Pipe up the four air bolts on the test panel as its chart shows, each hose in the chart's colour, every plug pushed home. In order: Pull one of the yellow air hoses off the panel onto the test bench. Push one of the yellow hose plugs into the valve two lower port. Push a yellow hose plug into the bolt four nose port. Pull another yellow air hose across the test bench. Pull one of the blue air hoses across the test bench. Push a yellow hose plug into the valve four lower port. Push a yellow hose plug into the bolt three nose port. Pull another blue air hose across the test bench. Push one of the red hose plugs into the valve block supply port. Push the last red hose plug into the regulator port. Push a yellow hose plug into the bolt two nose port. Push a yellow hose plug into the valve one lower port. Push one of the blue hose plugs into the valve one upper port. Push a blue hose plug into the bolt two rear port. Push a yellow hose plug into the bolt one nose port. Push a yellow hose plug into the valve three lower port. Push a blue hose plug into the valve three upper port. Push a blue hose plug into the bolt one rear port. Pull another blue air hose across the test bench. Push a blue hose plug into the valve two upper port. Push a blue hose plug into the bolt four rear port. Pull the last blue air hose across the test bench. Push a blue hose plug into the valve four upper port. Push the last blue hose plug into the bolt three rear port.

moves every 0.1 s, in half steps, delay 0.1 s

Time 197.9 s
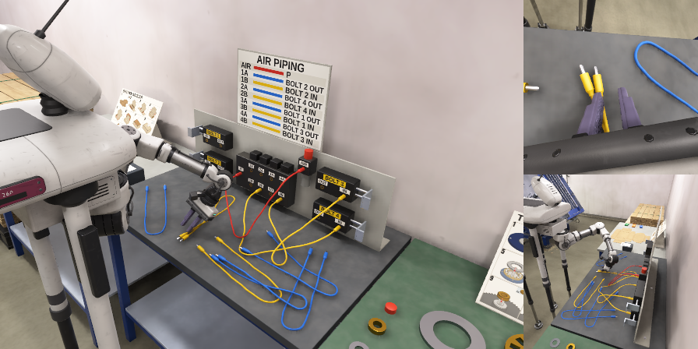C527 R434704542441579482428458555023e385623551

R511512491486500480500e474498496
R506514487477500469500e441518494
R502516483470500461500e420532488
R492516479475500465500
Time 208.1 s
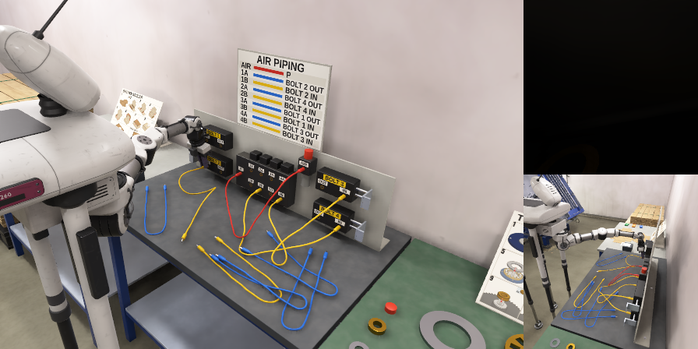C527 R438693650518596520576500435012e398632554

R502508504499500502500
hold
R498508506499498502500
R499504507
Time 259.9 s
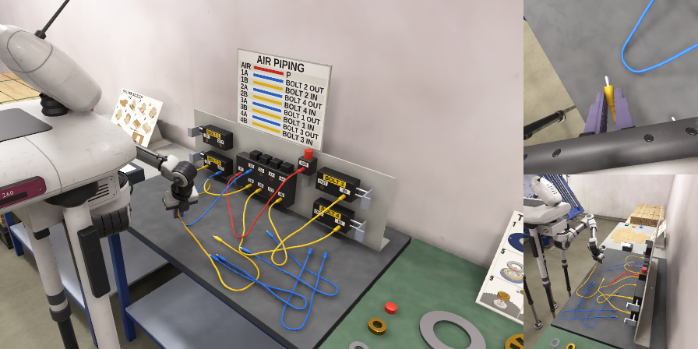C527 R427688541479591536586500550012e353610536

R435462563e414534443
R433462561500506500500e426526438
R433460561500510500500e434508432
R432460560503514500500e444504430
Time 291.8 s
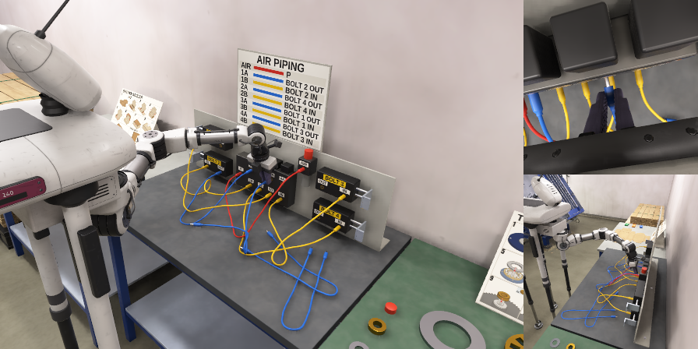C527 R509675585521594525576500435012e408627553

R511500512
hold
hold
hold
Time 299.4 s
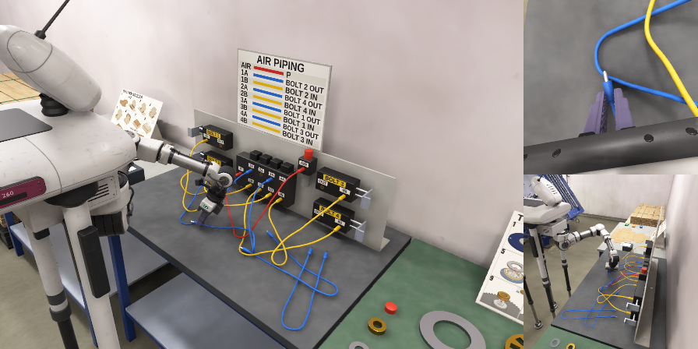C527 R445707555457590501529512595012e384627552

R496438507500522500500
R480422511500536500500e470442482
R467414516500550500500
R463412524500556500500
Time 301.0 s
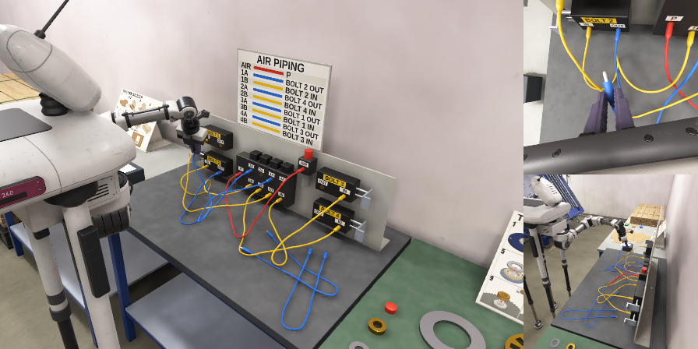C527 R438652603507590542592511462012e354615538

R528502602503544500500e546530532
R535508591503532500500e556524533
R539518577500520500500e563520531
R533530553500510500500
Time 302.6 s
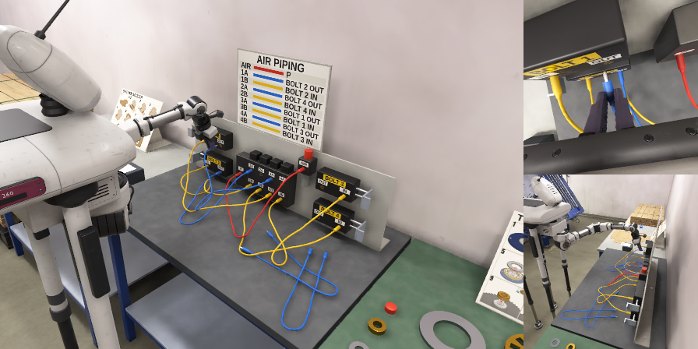C527 R450661630518591537575512435012e372626549

R519504511493500505500
R515502513
R515500513500500500500
R514502515
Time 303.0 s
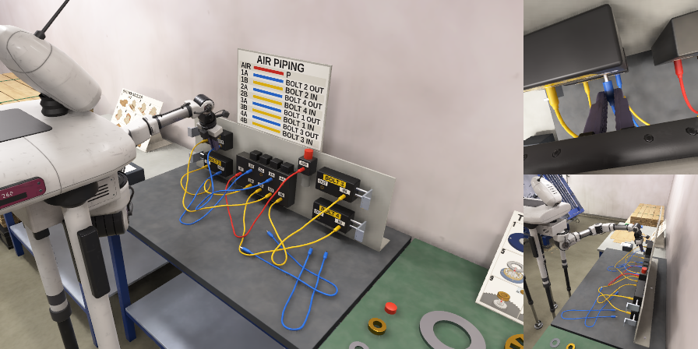C527 R453661632515593533575512435012e380625551

R512502513
hold
hold
hold
R514502512
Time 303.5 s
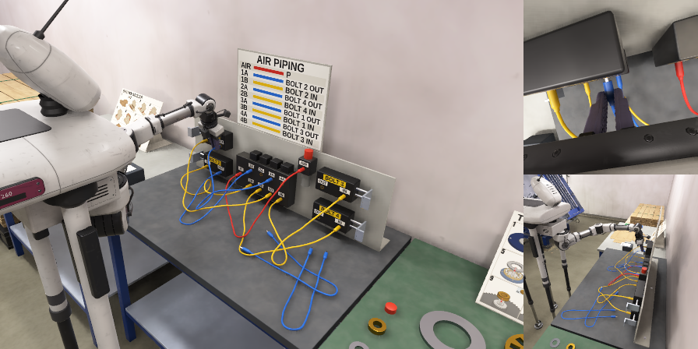C527 R453661633514594533575512435012e383625551

R517502514
R517502517
R518502519
R515502513
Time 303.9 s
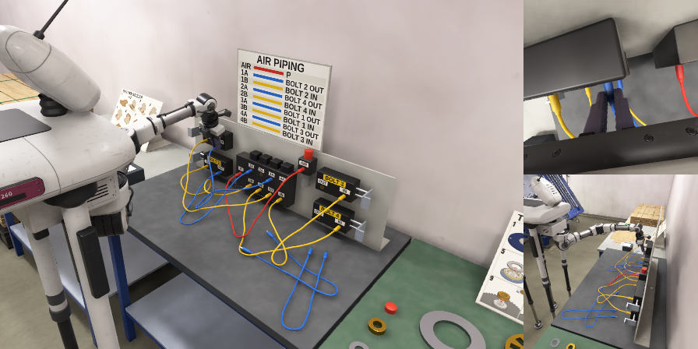C527 R454661634513594532575512435012e385625552

R514502512
R511502509e494494498
R507502504
R503502500
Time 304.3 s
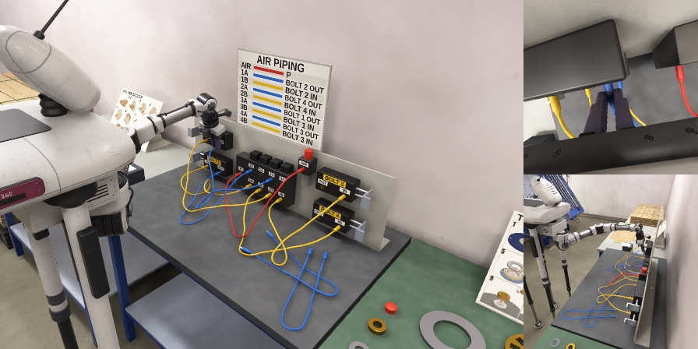C527 R454661634513594533575512435012e385624551

R500502497
R501502496
R501502496
hold
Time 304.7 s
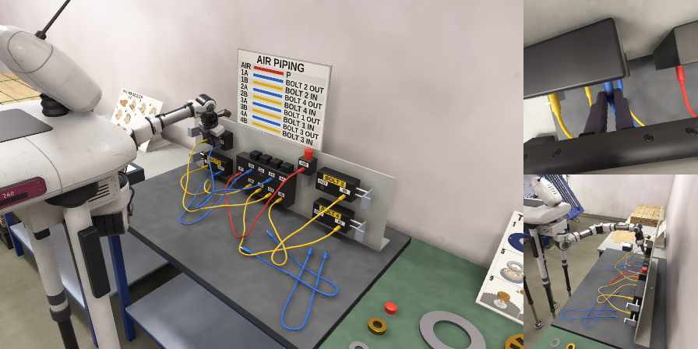C527 R454661634515593535575512435012e383624551

hold
R500502497499500502511
hold
hold
R500502494498502499500
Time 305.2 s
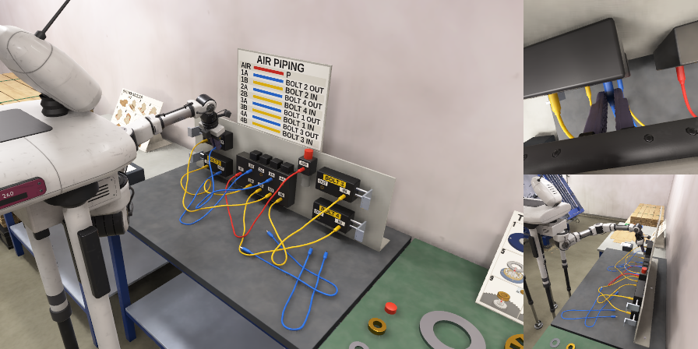C527 R454661634514593535576513436012e383624551

hold
hold
R500494500
R498486496
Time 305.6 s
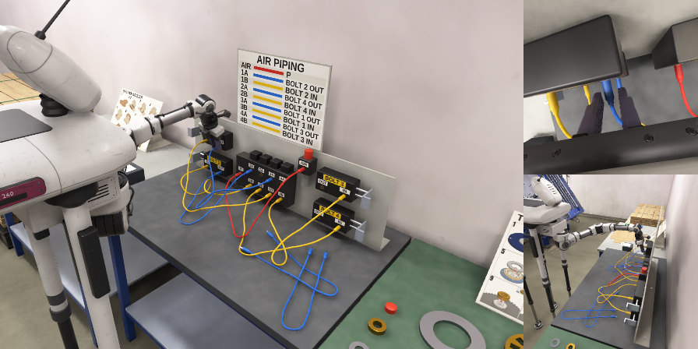C527 R454661633515593534575512435023e382624551

R495472488
R493456475
R497456455500504500500
R505470427499510502500
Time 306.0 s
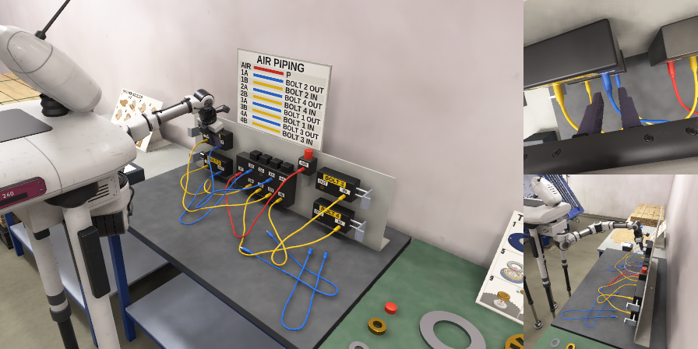C527 R453654629515593534575512435023e380622550

R515484404497516500500e451486484
R522496389496520499500e454486483
R533504383494522500500
R547512385496522502500
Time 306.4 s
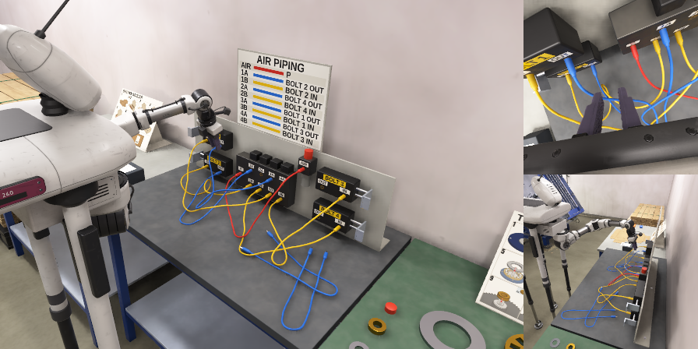C527 R457651608519593531566511426023e370618547

R556520387496524502500e499506502
R558530388494524500500e505508504
R553536390494522500500e510510506
R551538390496522502500e516514509
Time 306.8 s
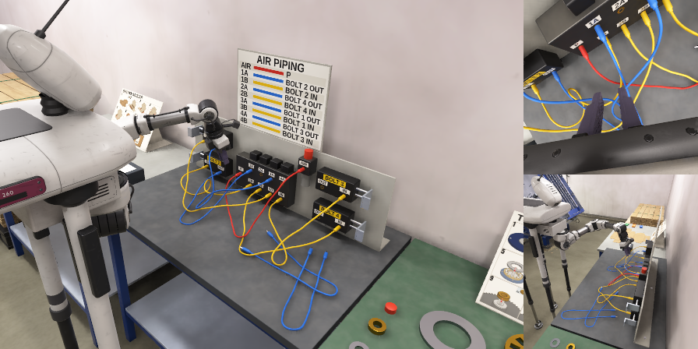C527 R468656584523594525553510416023e369619546

R549534386496524502500e523510510
R546526383496524502500e526506510
R544520382496524502500e533502510
R544516382496522502500e540500511
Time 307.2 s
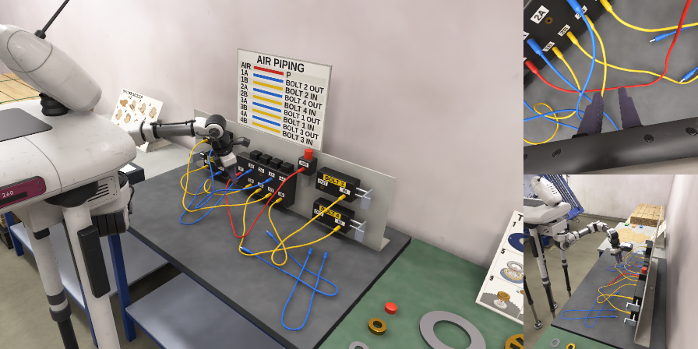C527 R479663559525595519537509408023e373621548

R544516382496522502500e552496511
R543518381496524502500e557496510
R542520382496524502503e566498510
R543524384496522502500e574500509
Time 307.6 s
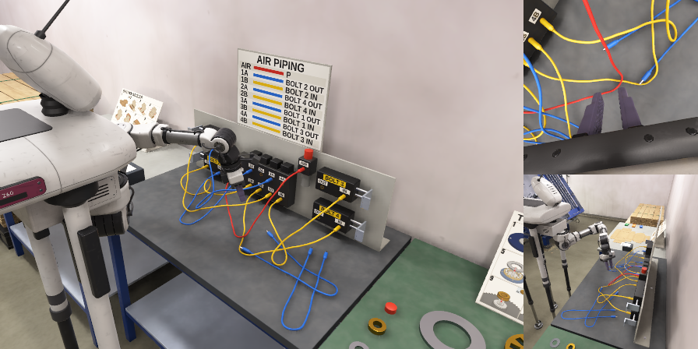C527 R489667530527596512519507402023e388620551

R543526384496522502500e583500506
R542528385497522503500e589500501
R542530385497522503500e596502496
R542530385497522503500e601504490
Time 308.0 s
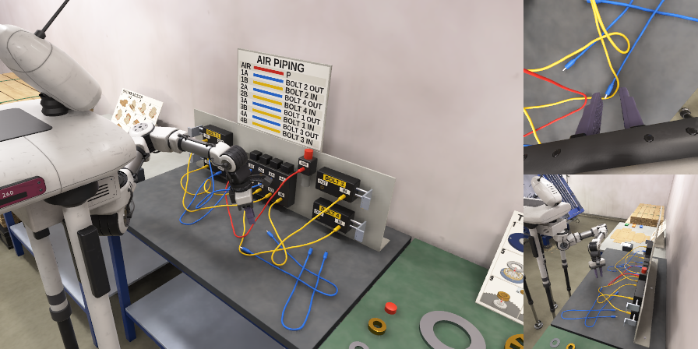C527 R497673508526596506504505400026e402620552

R542528385497524503500e605504483
R543524384497524503500e610506474
R543522384497522503500e608504467
R542522382497522503500e609506457
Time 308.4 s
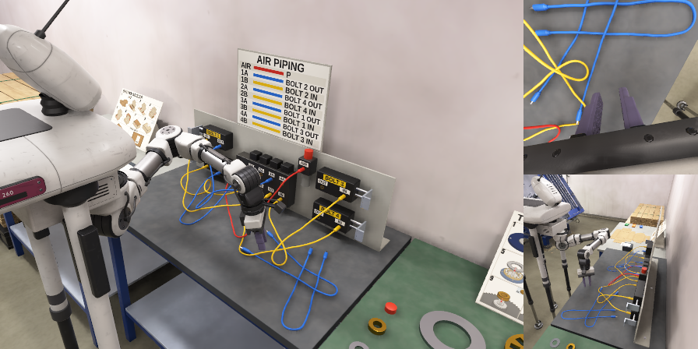C527 R507678483524597500487504401026e425621548

R542522382499522502500e608512449
R542522382499522502500e605512440
R543522384497524503500e598510434
R542524385497524503500
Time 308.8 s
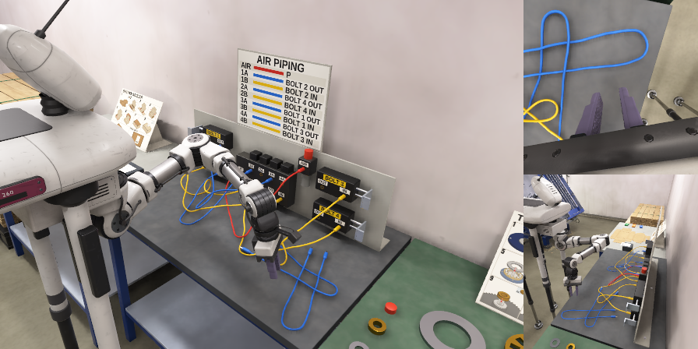C527 R516683457522598496470502404026e449622536

R538530398499520502500
R533538420499514502500
R523540449497508500500e537524463
R514536475498504499500e517516483
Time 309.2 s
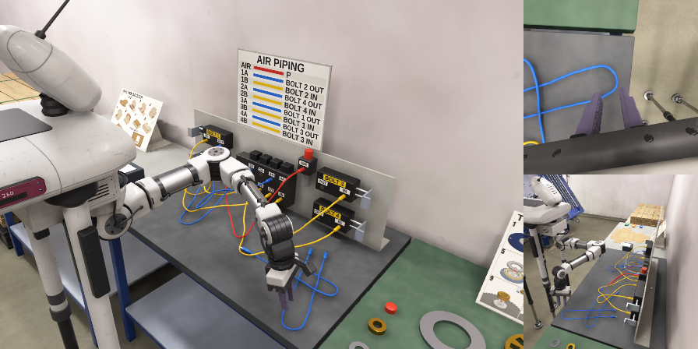C527 R524692436518598492458500409026e469628520

R507522492
R503510500
hold
hold
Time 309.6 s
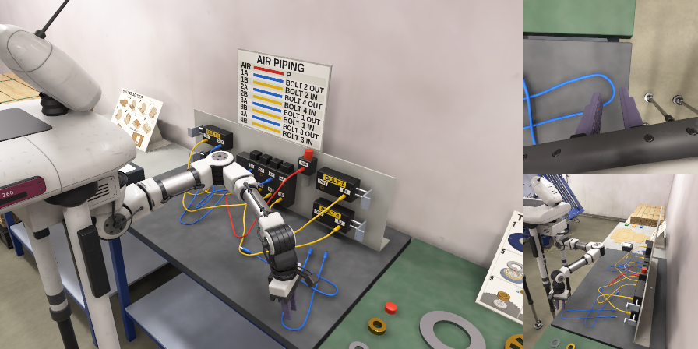C527 R525695435519598491457500410026e470630519

hold
R500508500
R500518500
R498532499
R500542497
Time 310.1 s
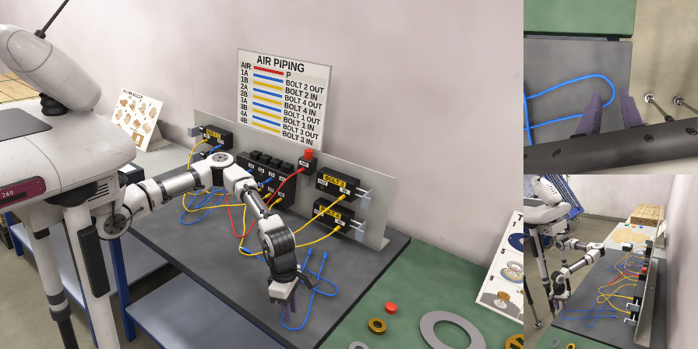C527 R525697435519598491457500410026e470631519

R503542497
R503538497e505514494
R503532497
R504524498
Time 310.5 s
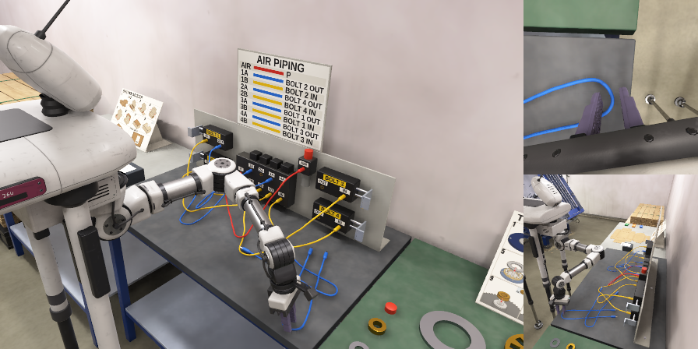C527 R525706434519598491457500410026e471635518

R503516500
R501512498
hold
hold
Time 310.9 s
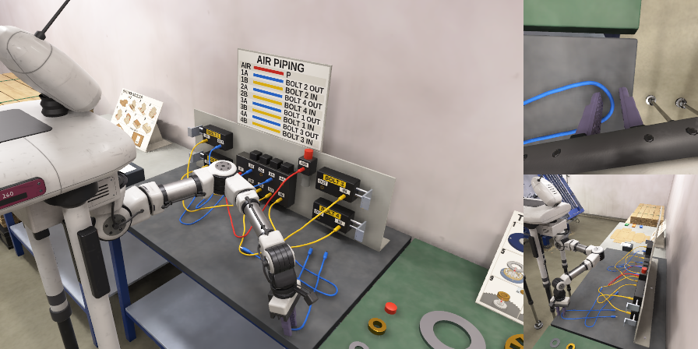C527 R526709434519598491457500410026e471637518

R500506500500500500475
hold
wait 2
R502506501
hold
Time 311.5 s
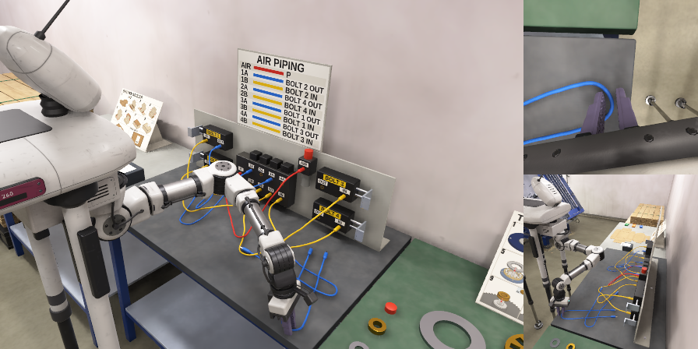C527 R525709433519598491457500410010e471637517

hold
hold
hold
hold
R503496505502500501500
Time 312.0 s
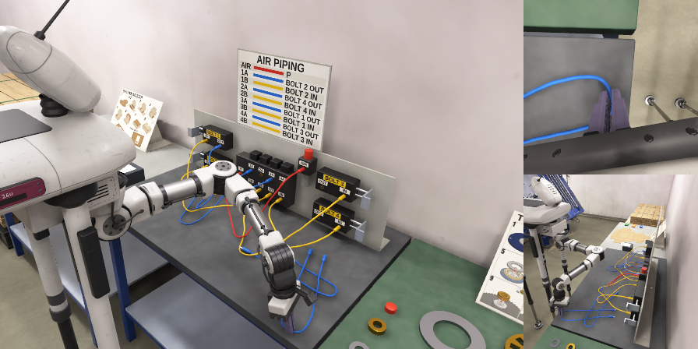C527 R525709433519598491457500410005e471637518

R502482507
R500458506
R499440507e492464506
R499430507e491460508
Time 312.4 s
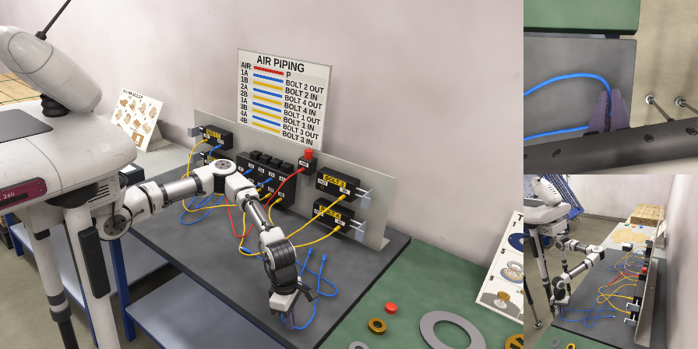C527 R526705435519598491457500410005e471635518

R499426507500502500500e488462511
R498418509500508500500e486460509
R496408507500514500500e485460508
R496400507500518500500e483456507
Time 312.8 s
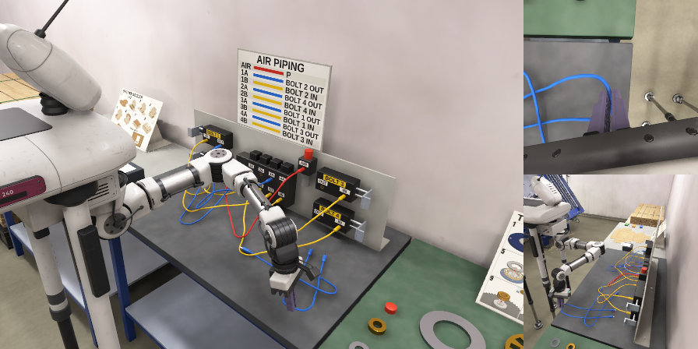C527 R525688436518598491455500411005e468627520

R495394509500520500500
R495392509499522502500
R495394509499524502500e487462499
R495394509500524500500e488458495
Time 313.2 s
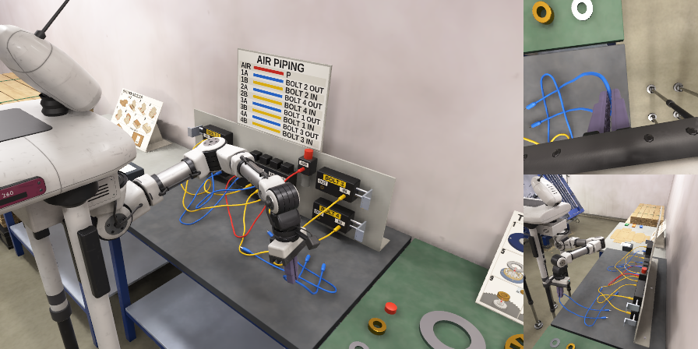C527 R524665438517598488442500419005e465618521

R493392508500522500500e491460492
R493394508500524500500e495464488
R495398509500528500500e496468486
R497410513500538500500e501478487
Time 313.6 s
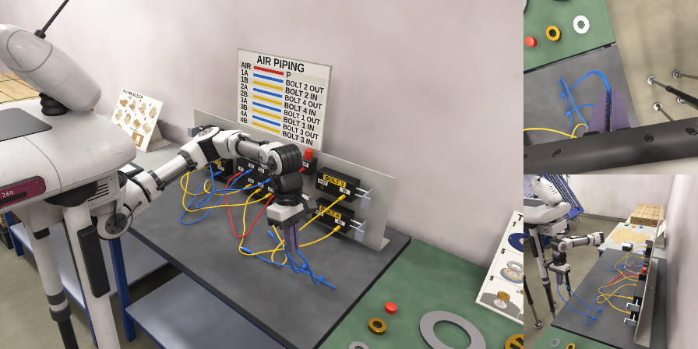C527 R522642440515598485428500430005e463609520

R497424516500550500500e506488487
R499442520500562500500e511500488
R500452524500572500500e515506486
R499456526500576500500e519508482
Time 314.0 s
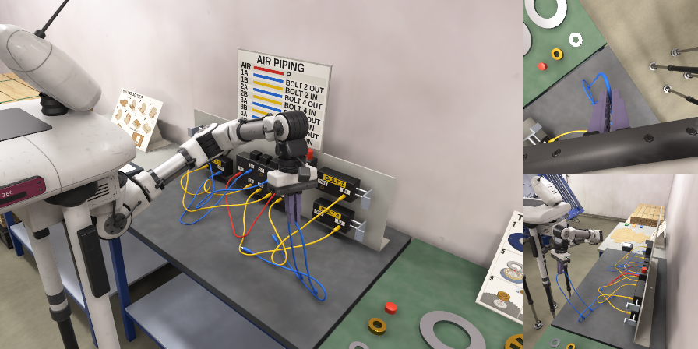C527 R522625444508598481408500461005e464607517

R499456526500576500500e517500478
R500458524500574500500e504476477
R499462523500570500500e501468477
R500470518500554500500e497470482
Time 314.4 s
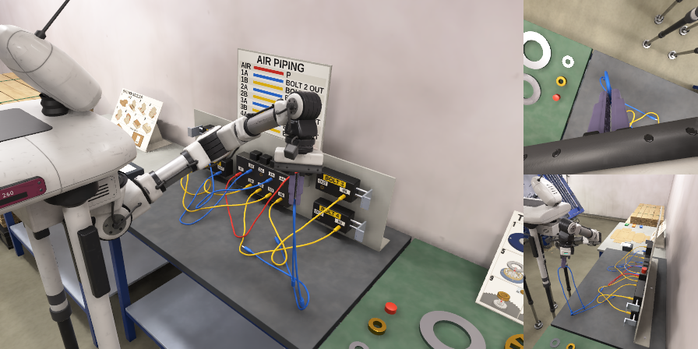C527 R522615449496598479401500516005e466606513

R501480511500534500500e492472488
R500490506500516500500e494482495
hold
hold
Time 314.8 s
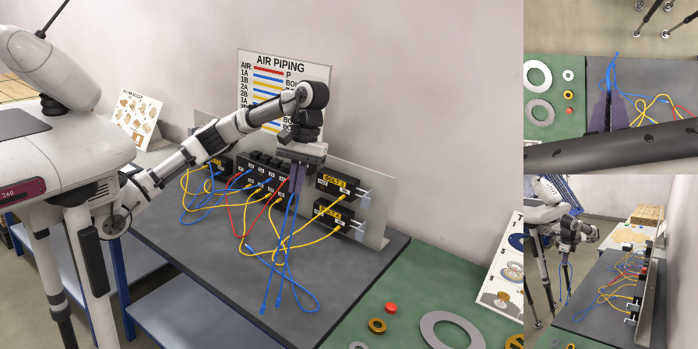C527 R521611452491598481410500544005e465600510

hold
hold
hold
hold
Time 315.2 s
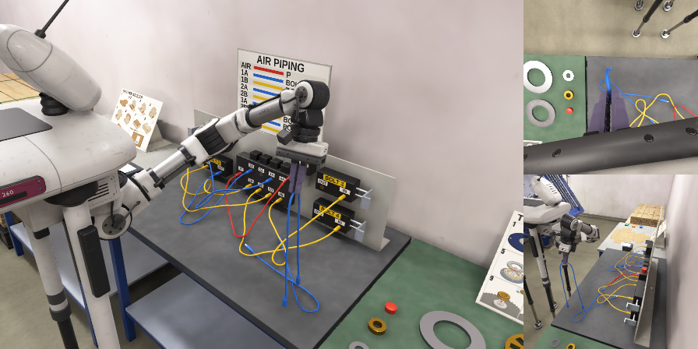C527 R521611452491598481410500544005e465600510

hold
hold
hold
hold
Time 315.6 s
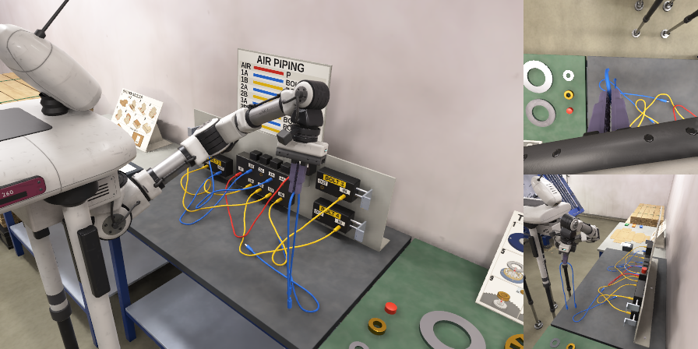C527 R521611452491598481410500544005e465600510

hold
hold
hold
hold
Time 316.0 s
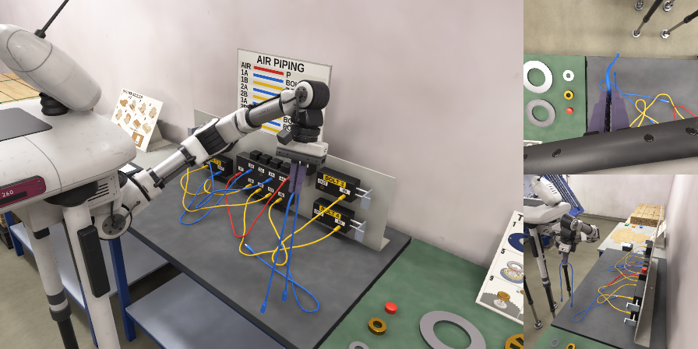C527 R521611452491598481410500544005e465600510

hold
hold
hold
hold
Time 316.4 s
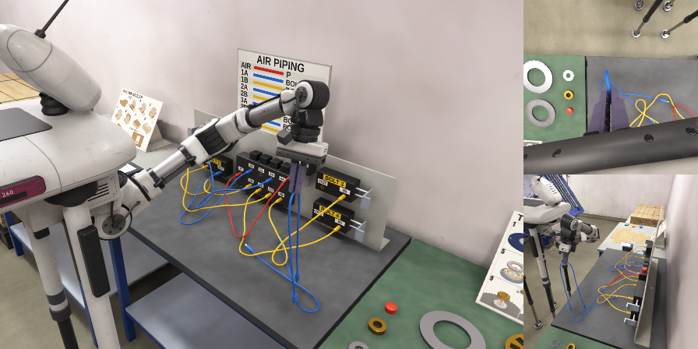C527 R521611452491598481410500544005e465600510

hold
hold
hold
hold
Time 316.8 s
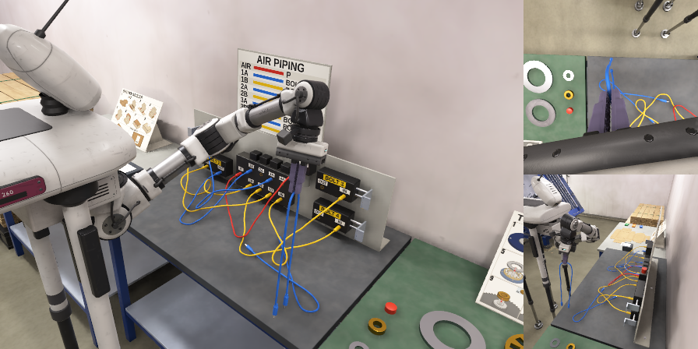C527 R521611452491598481410500544005e465600510

hold
hold
hold
hold
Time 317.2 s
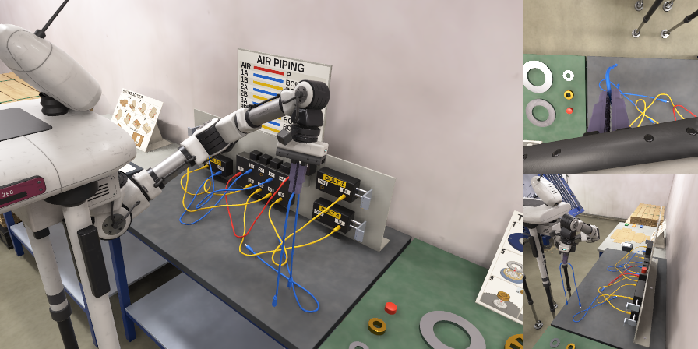C527 R521611452491598481410500544005e465600510

hold
hold
hold
hold
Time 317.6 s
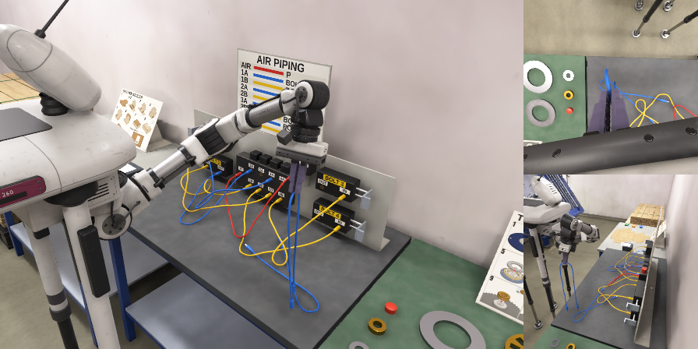C527 R521611452491598481410500544005e465600510

hold
hold
hold
hold
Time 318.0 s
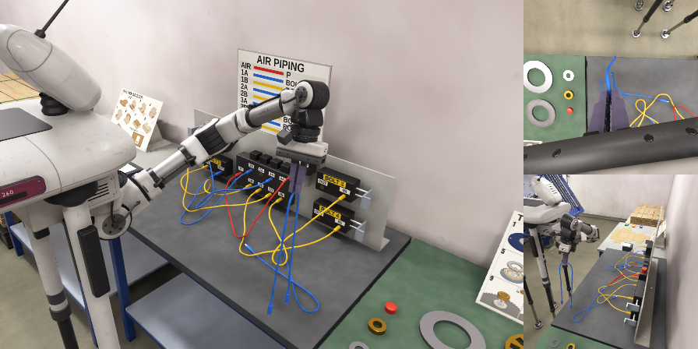C527 R521611452491598481410500544005e465600510

hold
hold
hold
hold
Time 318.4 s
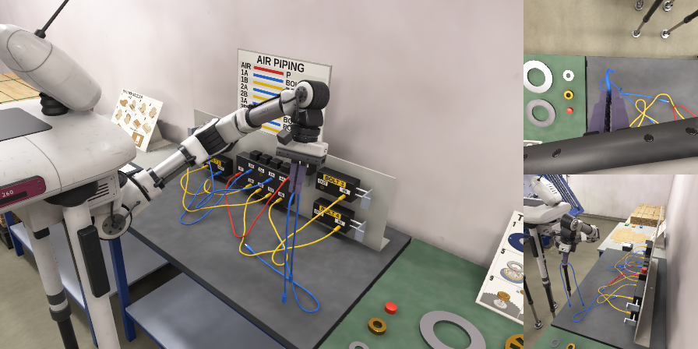C527 R521611452491598481410500544005e465600510

hold
hold
hold
hold
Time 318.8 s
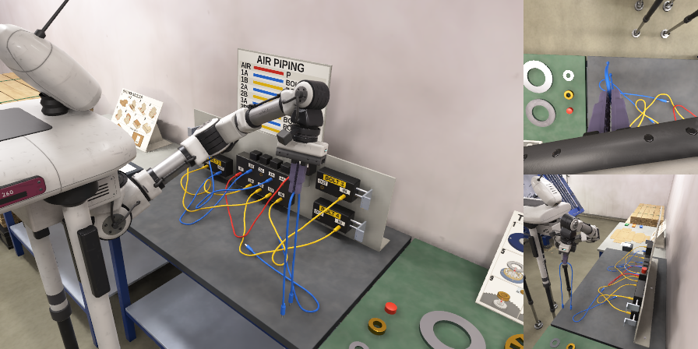C527 R521611452491598481410500544005e465600510

hold
hold
hold
hold
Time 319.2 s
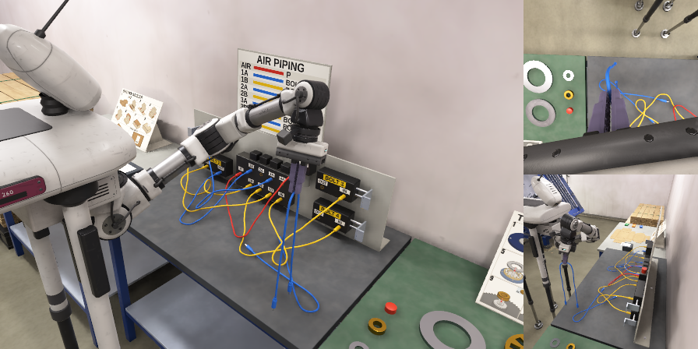C527 R521611452491598481410500544005e465600510

hold
hold
hold
hold
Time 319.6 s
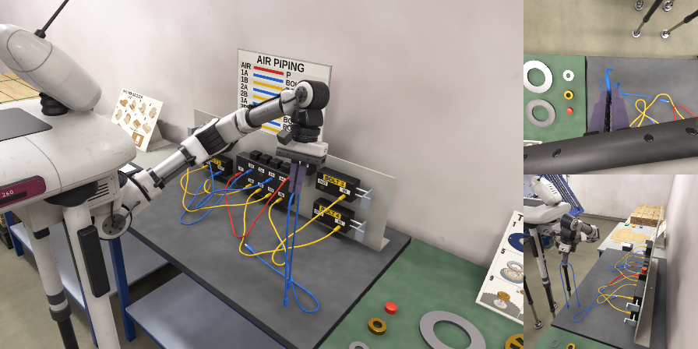C527 R521611452491598481410500544005e465600510

hold
hold
hold
hold
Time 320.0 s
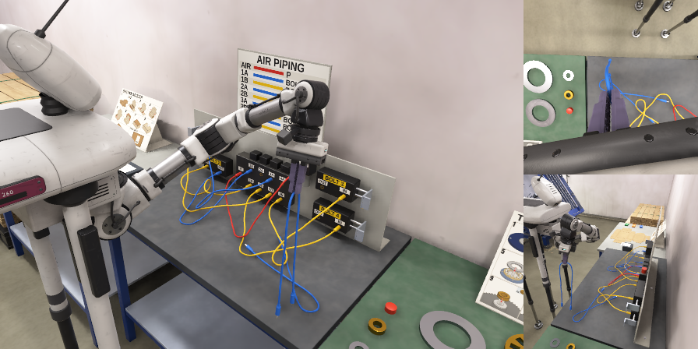C527 R521611452491598481410500544005e465600510

hold
hold
hold
hold
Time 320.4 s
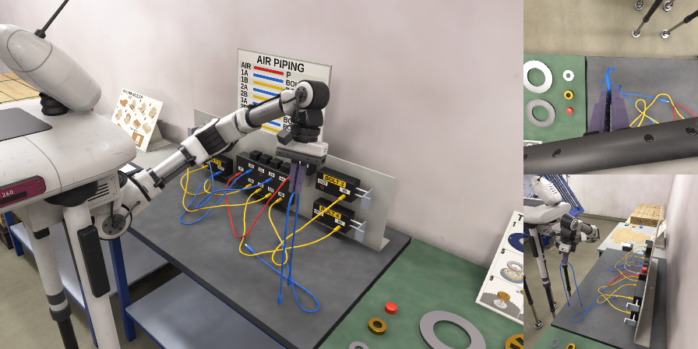C527 R521611452491598481410500544005e465600510

hold
hold
hold
hold
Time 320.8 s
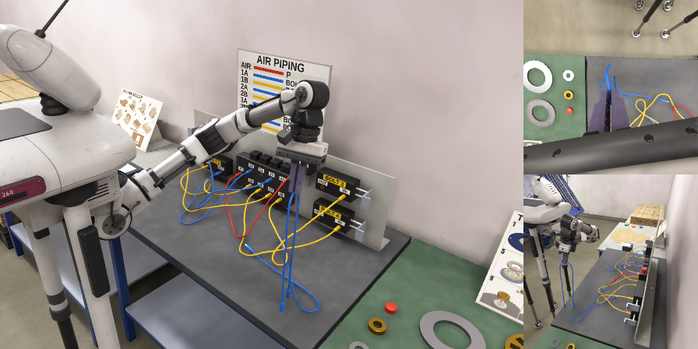C527 R521611452491598481410500544005e465600510

hold
hold
hold
hold
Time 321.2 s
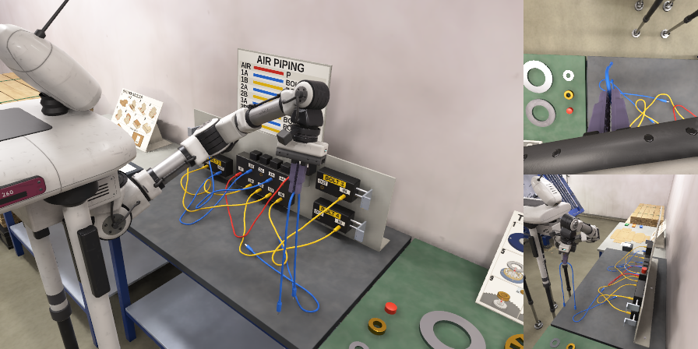C527 R521611452491598481410500544005e465600510

hold
hold
hold
hold
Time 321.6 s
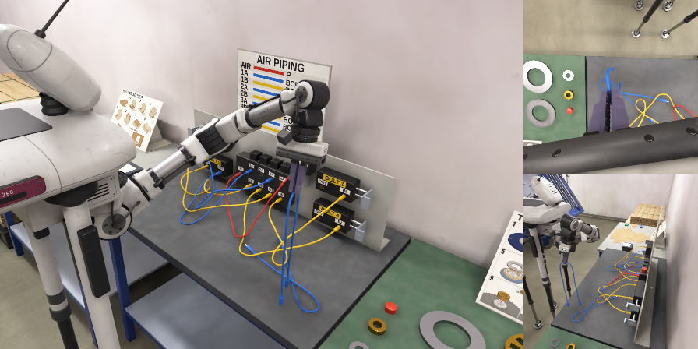C527 R521611452491598481410500544005e465600510

hold
hold
hold
hold
